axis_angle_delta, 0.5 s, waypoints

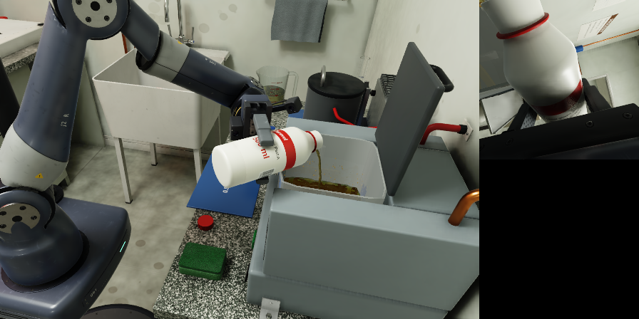R 484 80 328, 31 -95 0, 2 1 100, 65. Camera 523 -347 646, -14 79 -60, 98 20 3

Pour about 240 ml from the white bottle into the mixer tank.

position: 0.0 0.1 0.7; rotation: 0.64 -0.77 0.00 21.5; gripper: 5.5
